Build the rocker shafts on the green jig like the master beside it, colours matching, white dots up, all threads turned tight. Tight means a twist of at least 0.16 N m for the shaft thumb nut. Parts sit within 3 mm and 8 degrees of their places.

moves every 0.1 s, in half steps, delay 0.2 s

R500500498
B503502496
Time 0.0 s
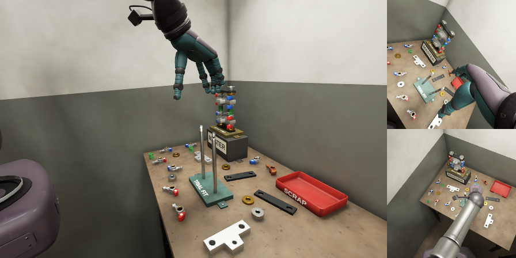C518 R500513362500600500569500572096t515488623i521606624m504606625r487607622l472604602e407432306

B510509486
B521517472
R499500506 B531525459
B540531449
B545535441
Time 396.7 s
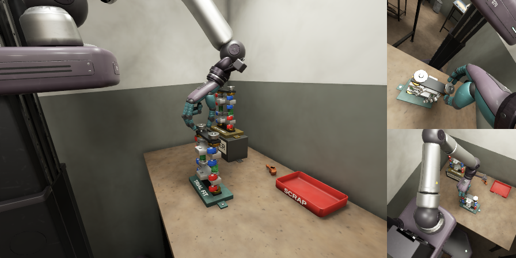C518 R504541384500600500403500476035t515522624i524572625m507572625r490540565l479539559e485417412

R499500496500510500500
R499500494500526500500t500504500i500496500m500495500
R499498496500548500500t500504500i500496500m500495500
R499498496500578500500t501500500i500501500m500499499
R498498498500604500500t501506498i499498499m499496498r500500499
R500498498500620500500t502514497i499495499m499493497r500500497l500500497
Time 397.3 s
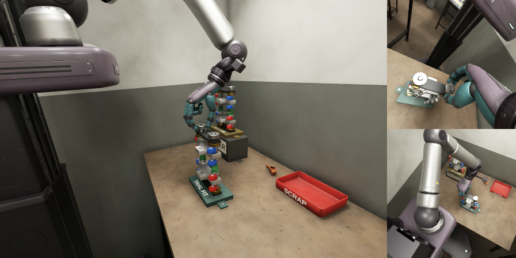C518 R504541384500600500401500487028t514525624i524567625m507568626r490540566l479539559e486417410

R498498498500628500500t502518495i499492498m499491497
R498498498502630500500r500500497
R498498498502632498500t502517495i499491498m500491497r500500497l501501498
R498498498502632498500i499492498l501501498
R500498498500632500500r500500497l500501498
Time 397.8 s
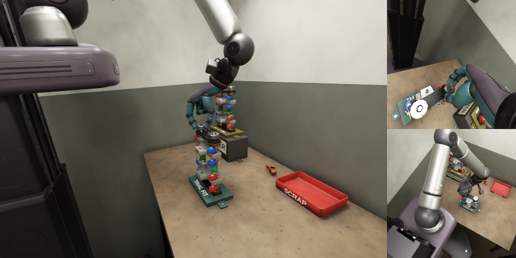C518 R504542384500600499421500561024t514527624i524566625m506566625r490540563l479540556e493415399

R500498498500632500500r500500497l500500498e500474457
R500498498500632500500
R500498498500632500500r499501497l500501498
R500498498500632500500e489482494
R498498498500632500500
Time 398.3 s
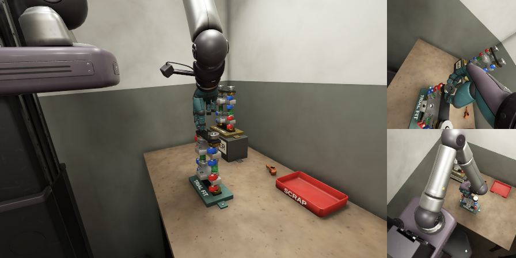C518 R504542384500600500500500600024t515527624i524566625m506566625r491540559l479540553e495410389

R499498496500630498500
R499498496498612498500t501519495m500493498r500501499l500500499
R497498495498590500500e471496550
R499498496498556500500
R499498496
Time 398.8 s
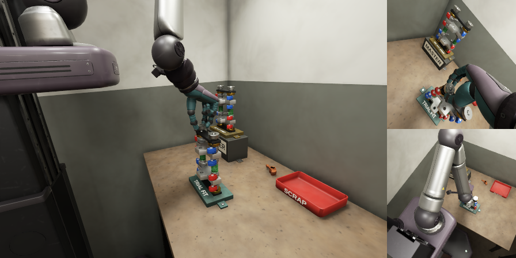C518 R504542384500600501582500557024t515526624i524565625m506566625r490542557l478542552e491407393

R499498496500512498500
hold
R499498496500502500500
hold
hold
